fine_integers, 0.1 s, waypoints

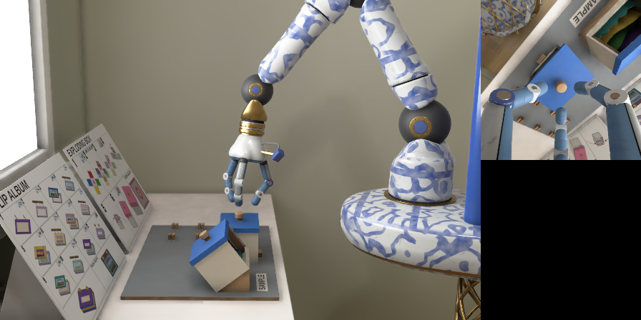R 447 122 145, 8 16 -98, 82 56 16, 44, tips 0 -30 146, 26 15 147, -26 15 147. Base. Camera -2 1423 528, 32 -92 -21, -94 -33 1
44744,12247,14540,-14503,-27645,-2836,4400,0,-3030,14649,2594,1513,14652,-2556,1506,14657,0,0,0

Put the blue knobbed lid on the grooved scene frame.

40971,10921,19540,-15317,-29162,-4266,4466,0,-3058,14678,2625,1545,14647,-2581,1535,14653,36,-2,0
